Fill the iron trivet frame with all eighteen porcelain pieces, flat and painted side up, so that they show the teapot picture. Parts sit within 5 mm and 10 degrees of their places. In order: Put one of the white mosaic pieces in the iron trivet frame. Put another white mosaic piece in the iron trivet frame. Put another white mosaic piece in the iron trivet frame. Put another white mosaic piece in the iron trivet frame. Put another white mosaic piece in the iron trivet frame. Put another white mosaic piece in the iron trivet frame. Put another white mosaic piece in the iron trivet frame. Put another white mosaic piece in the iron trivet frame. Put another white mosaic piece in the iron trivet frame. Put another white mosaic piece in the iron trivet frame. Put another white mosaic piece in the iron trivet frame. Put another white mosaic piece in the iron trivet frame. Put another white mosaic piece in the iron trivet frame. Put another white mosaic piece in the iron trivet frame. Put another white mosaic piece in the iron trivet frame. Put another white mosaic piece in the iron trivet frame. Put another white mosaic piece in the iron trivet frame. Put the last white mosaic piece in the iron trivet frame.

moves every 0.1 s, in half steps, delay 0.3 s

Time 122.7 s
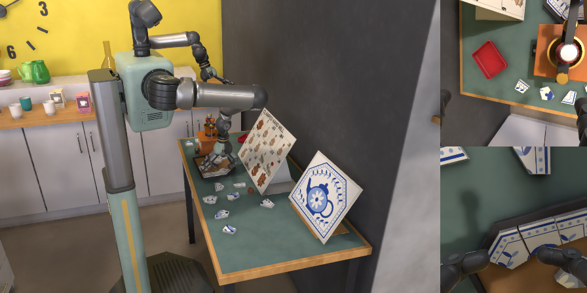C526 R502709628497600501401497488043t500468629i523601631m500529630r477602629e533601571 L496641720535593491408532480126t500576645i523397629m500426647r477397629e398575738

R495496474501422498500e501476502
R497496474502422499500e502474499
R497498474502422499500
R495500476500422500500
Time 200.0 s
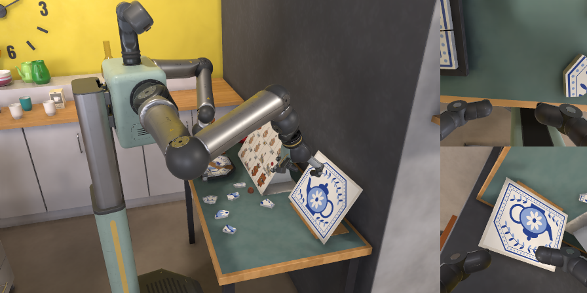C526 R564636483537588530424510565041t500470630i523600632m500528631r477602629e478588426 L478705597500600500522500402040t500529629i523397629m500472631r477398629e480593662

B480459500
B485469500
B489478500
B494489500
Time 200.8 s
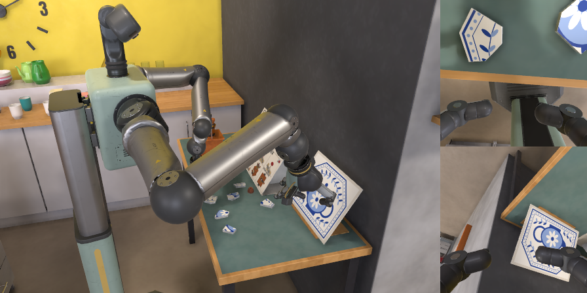C526 R561636449537588530424510565041t500470630i523600632m500528631r477602629e476588389 L476705563500600500522500402040t500529629i523397629m500472631r477398629e476593626

hold
hold
hold
hold
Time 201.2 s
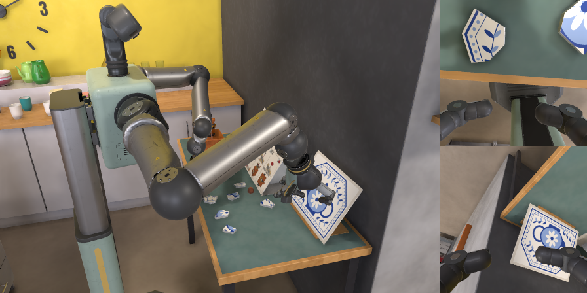C526 R561636450537588530424510565041t500470630i523600632m500528631r477602629e475588389 L476705564500600500522500402040t500529629i523397629m500472631r477398629e476593625

L499498504
L501490502t500499500m500502500
L509484505500498500500t500497499i500502502m500506498r500501501
R496498499 L530498517500492500500t500499500i500501500m500501500r500500499
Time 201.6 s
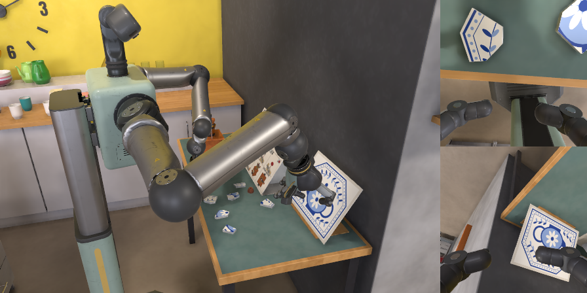C526 R561636450537588530424510565041t500470630i523600632m500528631r477602629e475588389 L476705563500600500522500402040t500529629i523397629m500472631r477398629e476593625

L554516530500488500500t500499500
L577520545502484501500i500498498
L595516554502480501500i500498498
L601512554500480500500r500498498
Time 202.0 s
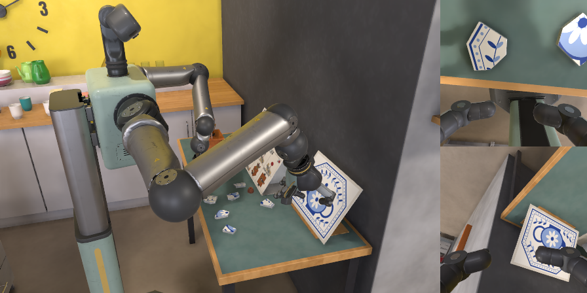C526 R561636450537588530424510565041t500470630i523600632m500528631r477602629e475588389 L481705566500600500525500403035t500528629i523399631m500475630r477399631e476592627

L603510555500480500500i500496496
L584518547501482498500i500496496r500498498
L562526537501486498500
L539528524501492498500r500498498
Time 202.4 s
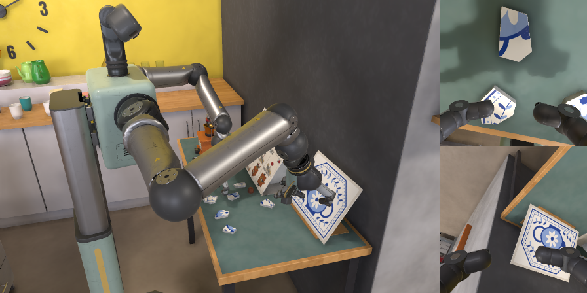C526 R561636450537588530424510565041t500470630i523600632m500528631r477602629e475588389 L502708578499600501539501408036t500528629i523401633m500474630r477402633e474592629

L518522511501496498500
L503512505
L499502502
hold
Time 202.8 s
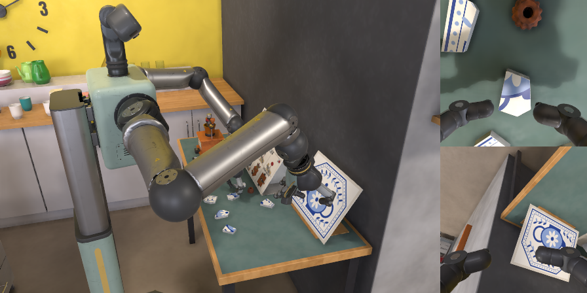C526 R561636450537588530424510565041t500470630i523600632m500528631r477602629e475588389 L514714584499600501547501412036t500528629i523401632m500474630r477404635e475596627

hold
hold
R498498501
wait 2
L494510498
L491522495e509510484
L491524495502500501500e506512485
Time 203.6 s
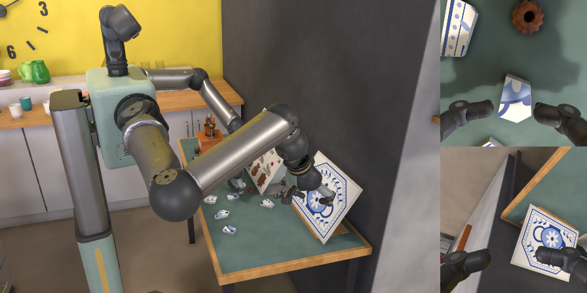C526 R561636450537588530424510565041t500470630i523600632m500528631r477602629e475588389 L514715585500600501547501412036t500528629i523401632m500474630r477404635e475597627

L496518499e503516490
L498512501500500500500e502510494
hold
hold
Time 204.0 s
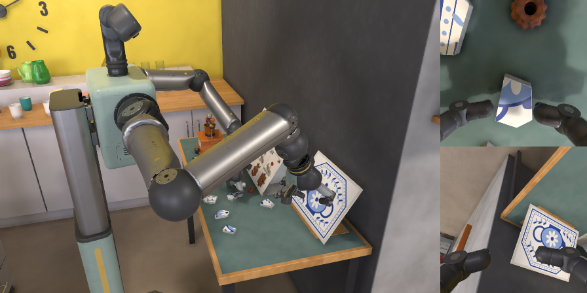C526 R561636450537588530424510565041t500470630i523600632m500528631r477602629e475588389 L513718584499600502547502412036t500528629i523401632m500474630r477404635e476598625

hold
L498500499t500498500i500496497m500502500r500493494
Lt500495500m500505500
L498500499t500491500m500508500
L498500499t500495500m500504500
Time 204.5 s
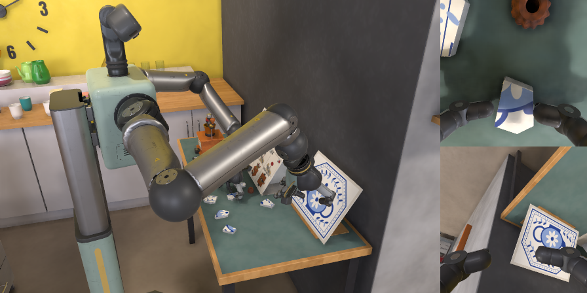C526 R561636450537588530424510565041t500470630i523600632m500528631r477602629e475588389 L513720584499600502547502412036t500528629i523401632m500474630r477404635e476600624

Lt500499499i500501501m500505498r500498498
Li500503502r500500499
Lt500498498m500507497r500501500
Li500503502m500506498
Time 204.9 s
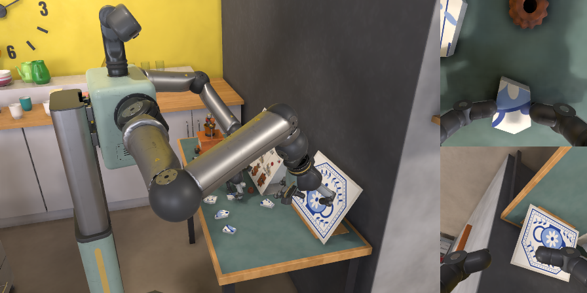C526 R561636450537588530424510565041t500470630i523600632m500528631r477602629e475588389 L514720584499600502547502412029t500524630i523398629m500477631r477400631e476600624

L498496499i500503502
L498492499
L498486501t500495498i500503502m500507497r500497498
L498484501
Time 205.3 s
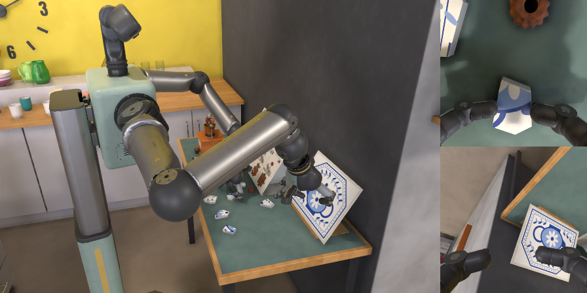C526 R561636450537588530424510565041t500470630i523600632m500528631r477602629e475588389 L514720584499600502547502412029t500525629i523401632m500477630r477405635e476600624

L498488501t500494498i500502502m500509497r500498498
hold
Lt500493497i500502502m500511496r500501501
Lt500492497i500504503m500512495r500504503
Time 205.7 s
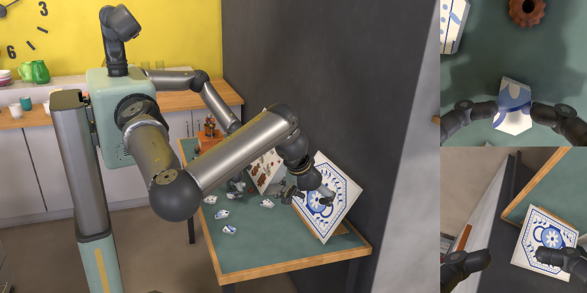C526 R561636450537588530424510565041t500470630i523600632m500528631r477602629e475588389 L514718583499600502547502412029t500525629i523404634m500478630r477403634e476598625

L498498501t500492496i500494495m500513494r500494495
Li500490492r500493493
hold
hold
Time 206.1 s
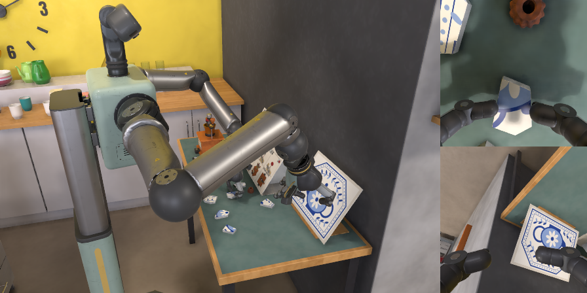C526 R561636450537588530424510565041t500470630i523600632m500528631r477602629e475588389 L514718584499600502547502412029t500524629i523407636m500478631r477405635e476598625

hold
hold
hold
hold
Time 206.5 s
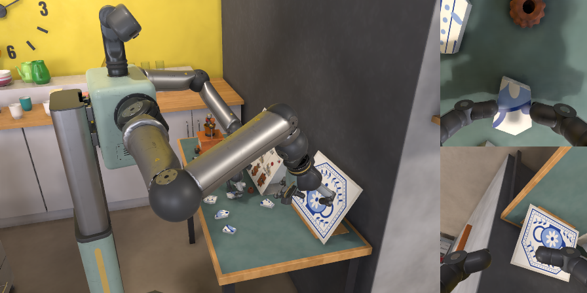C526 R561636450537588530424510565041t500470630i523600632m500528631r477602629e475588389 L514718584499600502547502412029t500524629i523396628m500478631r477397628e476598625

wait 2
L496486507500496500500
L494474515499488502500
L488466534499470502500
L483464553502450501500
L477466572502434501500
L474474582502426501500
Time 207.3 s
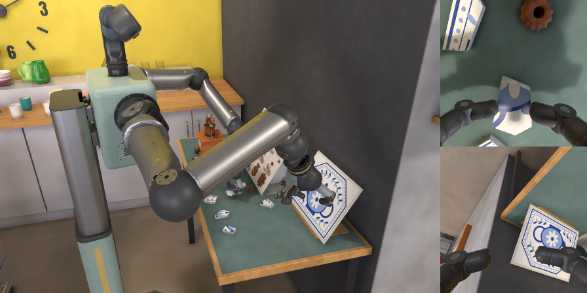C526 R561636450537588530424510565041t500470630i523600632m500528631r477602629e475588389 L513714586498600502553502415029t500524629i523396628m500478631r477397628e475596627

L473484586502422501500
L472492583504422501500
L473496586504422501500
L474498584504424501500
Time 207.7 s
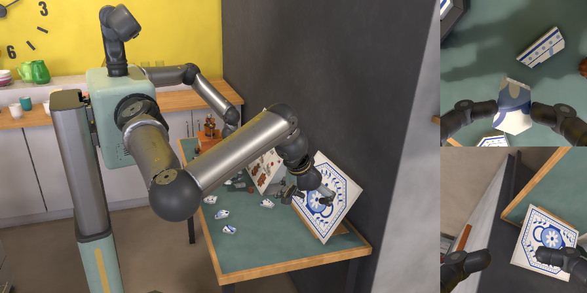C526 R561636450537588530424510565041t500470630i523600632m500528631r477602629e475588389 L508708602497600502588503452029t500524629i523396628m500478631r477397628e466594639

L473498586504422501500e452500536
L471498585504422501500
L473498586506422500500
L474498584506424500500
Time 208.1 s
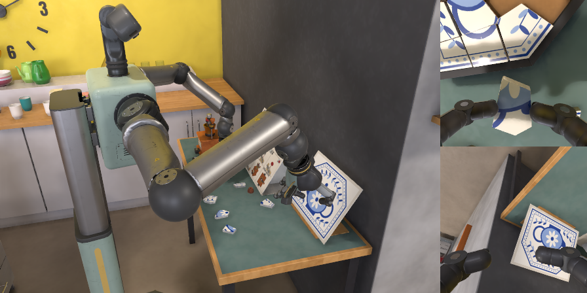C526 R561636450537588530424510565041t500470630i523600632m500528631r477602629e475588389 L502707620495600502600504509029t500524629i523396628m500478631r477397628e454595650

L476500576504430499500
L480502561504444501500
L483508543504460501500
L491512524502478501500
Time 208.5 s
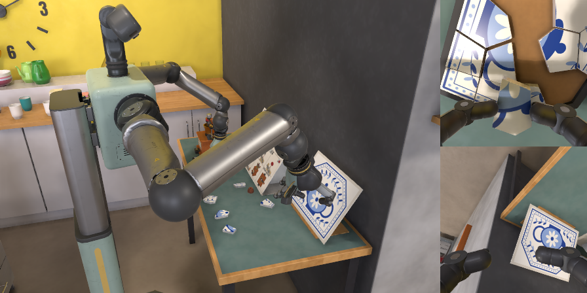C526 R561636450537588530424510565041t500470630i523600632m500528631r477602629e475588389 L497707638494600502578503562029t500524629i523396628m500478631r477397628e443596656

L497508510502492501500
hold
L496498499500500500500
hold
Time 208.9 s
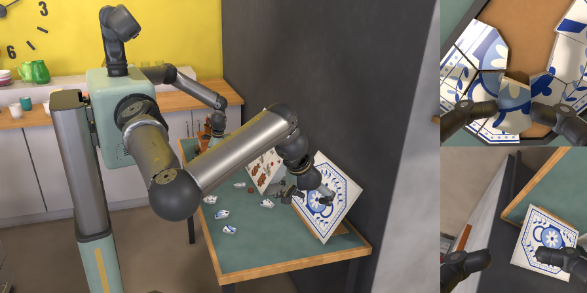C526 R561636450537588530424510565041t500470630i523600632m500528631r477602629e475588389 L494709646493600502560502580029t500524629i523396628m500478631r477397628e439598658

hold
L500502500
L500508500
L498518499
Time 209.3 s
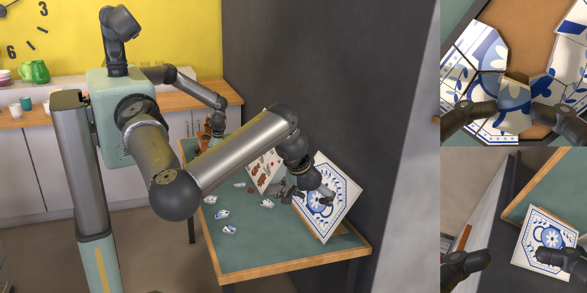C526 R561636450537588530424510565041t500470630i523600632m500528631r477602629e475588389 L494709646493600503559502580029t500524629i523396628m500478631r477397628e439598658

L498524499
L498516499
hold
hold
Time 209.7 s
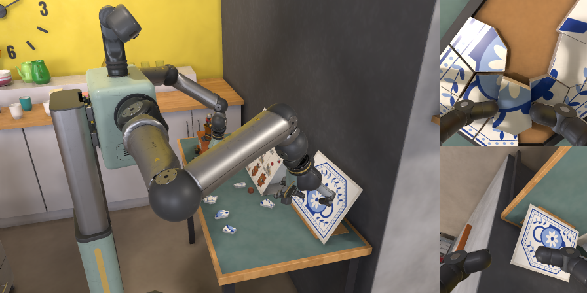C526 R561636450537588530424510565041t500470630i523600632m500528631r477602629e475588389 L494712646493600503559502580029t500524629i523396628m500478631r477397628e440599658

L498498501501498498500
L499500502
hold
hold
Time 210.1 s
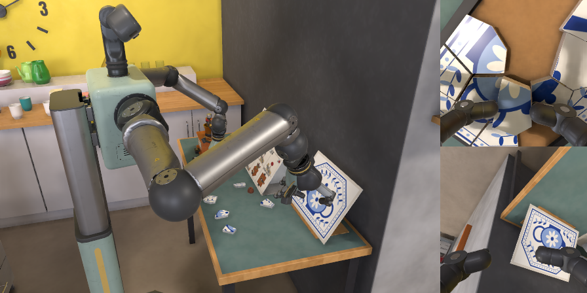C526 R561636450537588530424510565041t500470630i523600632m500528631r477602629e475588389 L494714646493600503559502580029t500524629i523396628m500478631r477397628e440600657

hold
L496498501500502500500
L496500501
L498504499
L498508499
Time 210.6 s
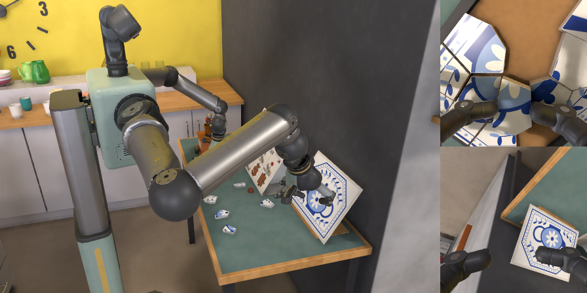C526 R561636450537588530424510565041t500470630i523600632m500528631r477602629e475588389 L495714646494600503559502581029t500524629i523396628m500478631r477397628e440600657

L498508499
L498506501
hold
hold
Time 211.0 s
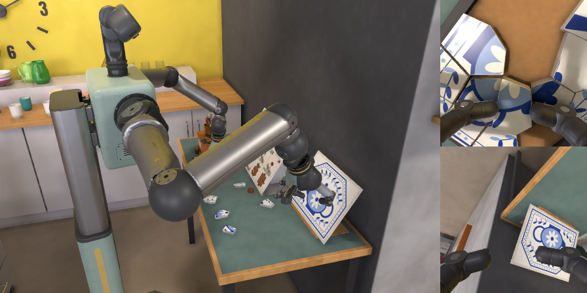C526 R561636450537588530424510565041t500470630i523600632m500528631r477602629e475588389 L494715646493600503559502580029t500524629i523396628m500478631r477397628e440601657

hold
Lt500496498m500507497
Lt500501500m500501500
Lm500499500
Lt500501500
Lt500501500m500498500
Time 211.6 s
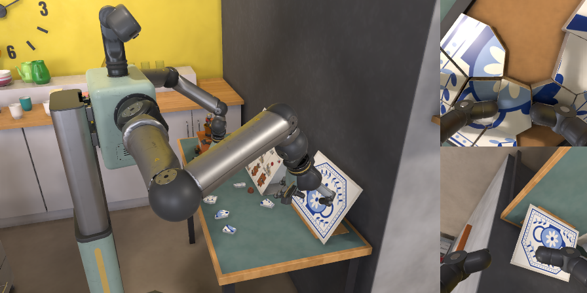C526 R561636450537588530424510565041t500470630i523600632m500528631r477602629e475588389 L494716646493600503559502580029t500524629i523396628m500478631r477397628e440602657

Lr500500501
Li500501501
hold
hold
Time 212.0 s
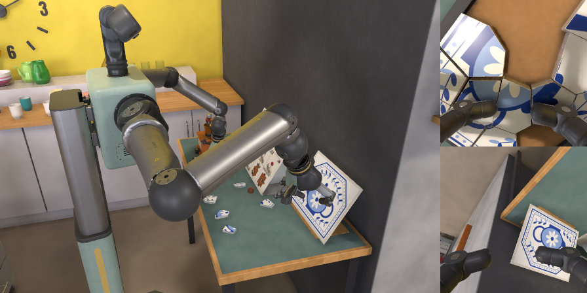C526 R561636450537588530424510565041t500470630i523600632m500528631r477602629e475588389 L494716646493600503559502580030t500525629i523396628m500477631r477397628e440602657

L497486495t500503500m500497500
L494474484501498498500t500506500m500494499
L491468454499494498500t500508501m500492500e499482504
L486470419499492498500
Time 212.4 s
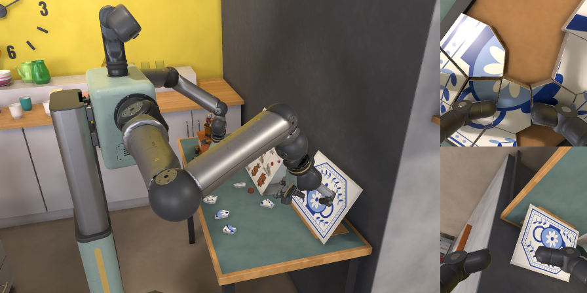C526 R561636450537588530424510565041t500470630i523600632m500528631r477602629e475588389 L494716646493600503559502580032t500526629i523397629m500476631r477397629e440602657

L485474392499490498500
L483482372497488497500t500502500
L481490365496486499500
L482496368498486499500
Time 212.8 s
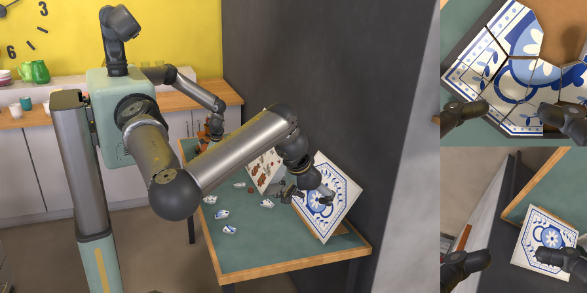C526 R561636450537588530424510565041t500470630i523600632m500528631r477602629e475588389 L493709634495600502556501583046t500532630i523397629m500469631r477397629e439598658

L481504370499486498500e555526460
L481512372497488497500e558530452
L482520382497488497500e554534449
L486522404497490497500
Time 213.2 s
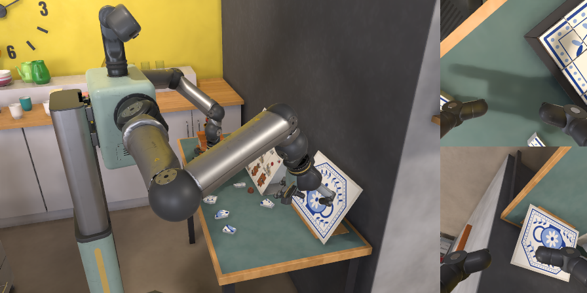C526 R561636450537588530424510565041t500470630i523600632m500528631r477602629e475588389 L490708604497600501547501588048t500533630i523397629m500468631r477397629e447602653

L489522438498494499500
L494520469498496499500
L496512491
L496504499
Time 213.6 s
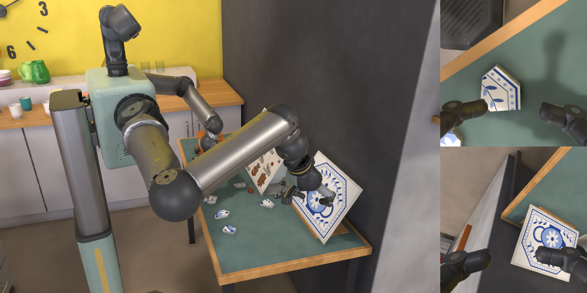C526 R561637450537588530424510565041t500470630i523600632m500528631r477602629e475588389 L487712581499600499540502592048t500533630i523397629m500468631r477397629e458609643

hold
hold
L496510501
L493520502
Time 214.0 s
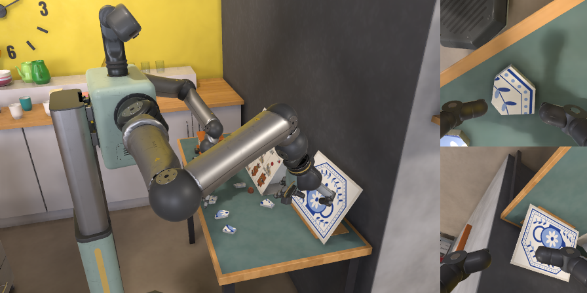C526 R561636450537588530424510565041t500470630i523600632m500528631r477602629e475588389 L487715578499600498538502592048t500533630i523397629m500468631r477397629e460612640

L493522502
L495520503
L496512501
hold
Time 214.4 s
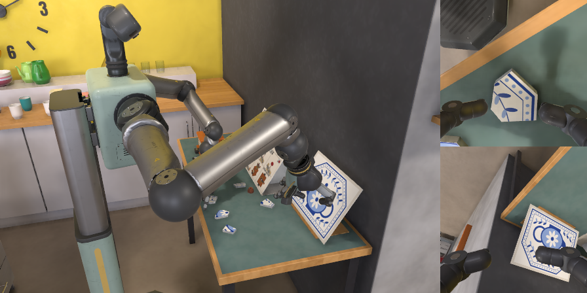C526 R561636450537588530424510565041t500470630i523600632m500528631r477602629e475588389 L486718578499600498538502592048t500533630i523397629m500468631r477397629e459614640

hold
L498500501t500499499m500502499
L499502502t500496499m500505499
L498502501t500492500m500508500
Lt500491500m500505500
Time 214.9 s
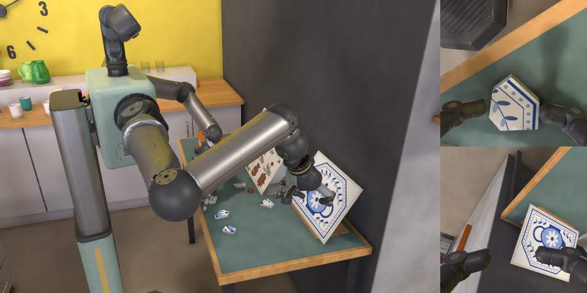C526 R561636450537588530424510565041t500470630i523600632m500528631r477602629e475588389 L486720578499600498539502592048t500533630i523397629m500468631r477397629e459615640

Lt500496499m500504499
Lt500496498i500502502m500506498r500502501
Li500503502r500503502
Li500503503r500503502
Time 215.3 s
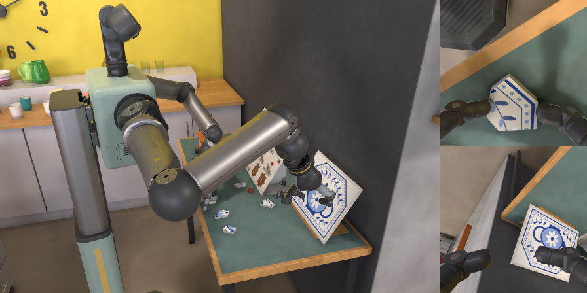C526 R561636450537588530424510565041t500470630i523600632m500528631r477602629e475588389 L486720578499600498539502592042t500530630i523397629m500471631r477397629e459616640

Lm500506498r500504503
Li500504503
L498498501i500502502
L498494501
L498488501501502498500i500501501r500501501
L499484502t500495498i500500499m500507497r500502502
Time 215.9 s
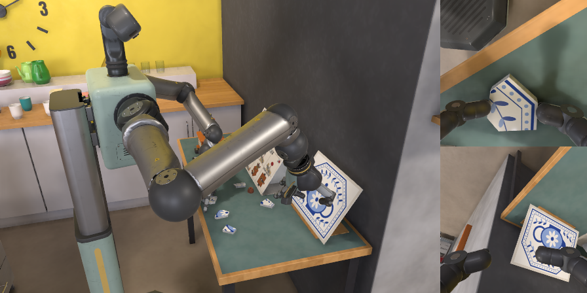C526 R561636450537588530424510565041t500470630i523600632m500528631r477602629e475588389 L486720578499600498539502592042t500531629i523401632m500471631r477403633e459616640

L500488500t500494498i500501500m500508497r500502502
L498494499
Lt500493497i500504503m500510496r500503502
hold
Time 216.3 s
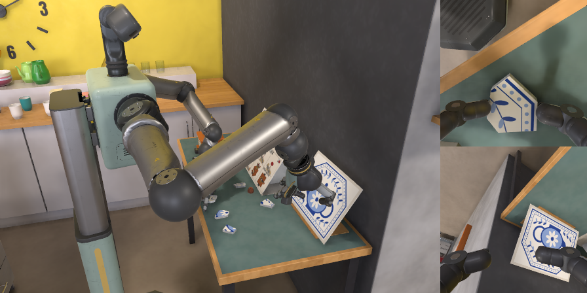C526 R561636450537588530424510565041t500470630i523600632m500528631r477602629e475588389 L486718579500600498539502592042t500530629i523403634m500471631r477404634e459615640

Lt500492497i500494495m500512496r500493495
Li500491493r500489491
hold
hold
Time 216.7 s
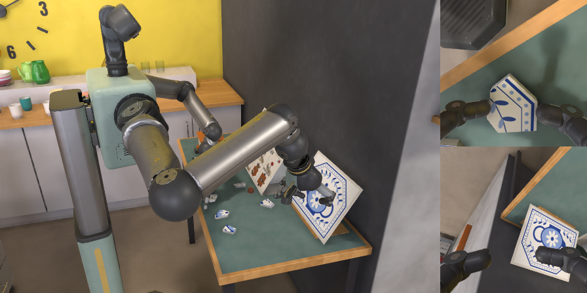C526 R561636450537588530424510565041t500470630i523600632m500528631r477602629e475588389 L486718578500600498539502592042t500530629i523406636m500471631r477407637e459614640

Li500499499r500496496
hold
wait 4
L500486506500504500500
L503474518501512498500
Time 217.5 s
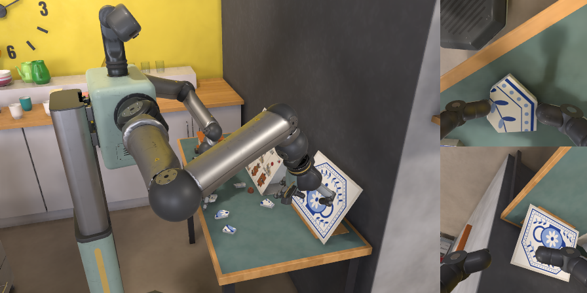C526 R561636450537588530424510565041t500470630i523600632m500528631r477602629e475588389 L486718578500600498539502592042t500530629i523396628m500471631r477398630e459614640

L514466544502532499500
L523464571502552499500
L532464592502566499500
L536468606505576497500e475440536
